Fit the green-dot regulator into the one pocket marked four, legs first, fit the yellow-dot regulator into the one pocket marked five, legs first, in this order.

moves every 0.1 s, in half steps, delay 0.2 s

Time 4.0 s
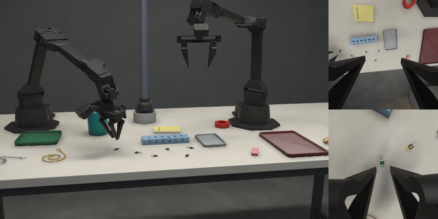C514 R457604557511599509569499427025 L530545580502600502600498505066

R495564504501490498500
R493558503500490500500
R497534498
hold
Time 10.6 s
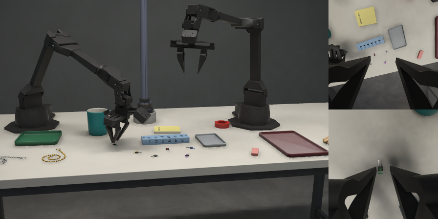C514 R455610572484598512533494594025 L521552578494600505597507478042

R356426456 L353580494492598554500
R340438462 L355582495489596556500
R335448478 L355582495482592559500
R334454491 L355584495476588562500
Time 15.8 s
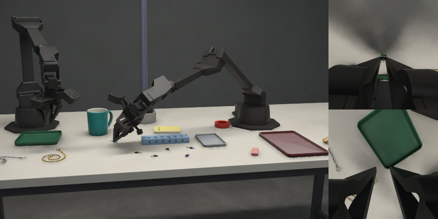C514 R397594569486598512533493594025 L455608571441575529465508407009

L502378492507486500500
L528366496527468484500
L555376499542448467500
L577398498553434453500
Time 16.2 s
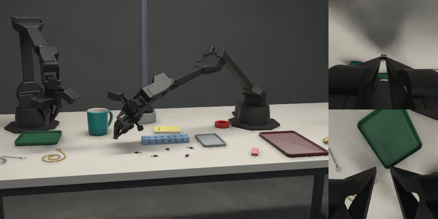C514 R397594569486598512533493594025 L456604571443576530469514406009

L588416498554428446500
L592432503555424442500
L594438508552424438500
L591442512549424436500
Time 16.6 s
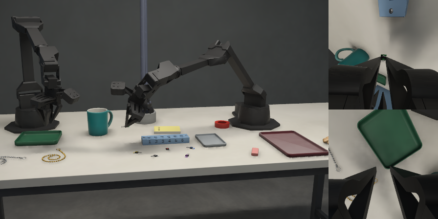C514 R397594569486598512533493594025 L467594573454581536513547413009

L591444512547424435500
L593446513542422432500
L596448512539422430500
L595450514535422428500
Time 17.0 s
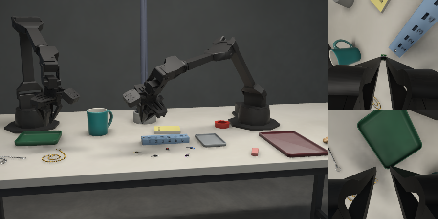C514 R397594569486598512533493594025 L482591575469584545567553448009

L591456516532424428500
L580472514526434436500
L565490512520448449500
L539506505516468467500
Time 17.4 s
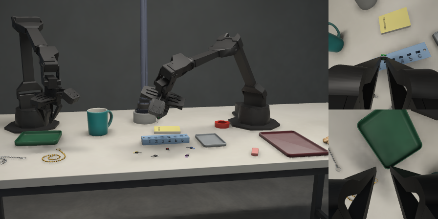C514 R397594569486598512533493594025 L496589578484583554597522495009

L516514501513486487500
L504512498511496497500
L500512496511498502500
L499500494
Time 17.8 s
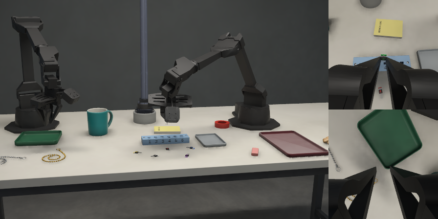C514 R397594569486598512533493594025 L503592580490580560599502513009

hold
hold
hold
L501500494502496504500
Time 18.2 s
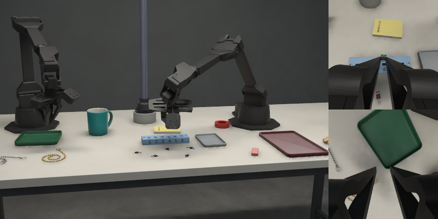C514 R397594569486598512533493594025 L503595580491577563599501514009

L503512495507492504500
L506520494510490504500
L506520494510490504500
L506514494508492502500
L503508495505494503500
